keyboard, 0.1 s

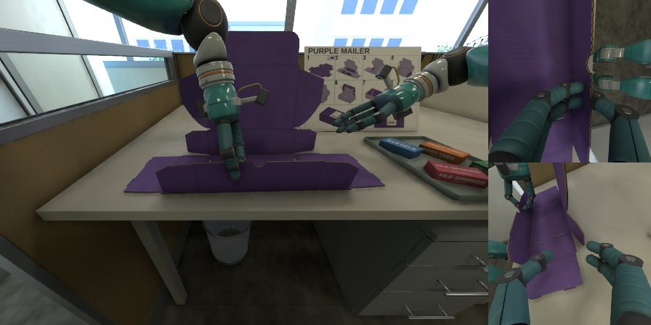R 259 142 400, -83 55 -3, 13 25 96, 50, tips 0 -34 146, 12 33 147, -12 33 147. L -15 176 263, 19 94 -27, -5 -27 -96, 0, tips 0 26 145, 12 12 140, -12 13 138. Base. Head 0 32. Camera 224, 0 53 85, 100 0 0

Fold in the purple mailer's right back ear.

R> x1 L> middle 0 -1 1
